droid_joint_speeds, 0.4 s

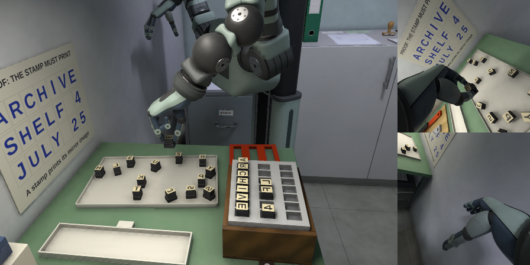R joints 170 41 89 142 80 -41 14, 282 -139 251, 0 0 -100, 100 0 0, 81, tips 13 -10 103, 18 89 104, 3 90 105, -11 90 102. L joints 160 10 -50 115 -50 -23 -48, 422 374 130, 1 1 -100, -89 46 0, 7, tips 13 -26 104, 14 -52 105, 6 -37 53, -8 -35 47. Torso joints 606. Base. Camera 547 906 425, -30 -83 -47, -93 37 -5

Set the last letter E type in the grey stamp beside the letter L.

[0.01, 0.00, 0.00, -0.01, 0.00, -0.01, 0.00, 0.00, 0.000, 0.000, 0.000, 0.000, 0.000, 0.000, 0.000, 0.000, 0.000, 0.000, 0.000, 0.000, -0.15, -0.55, -0.45, 0.47, 0.05, 0.63, 0.93, 1.00, 0.000, 0.000, 0.000, 0.000, 0.000, 0.000, 0.000, 0.000, 0.000, 0.000, 0.000, 0.000, -0.002, 0.000, 0.000, 0.000]
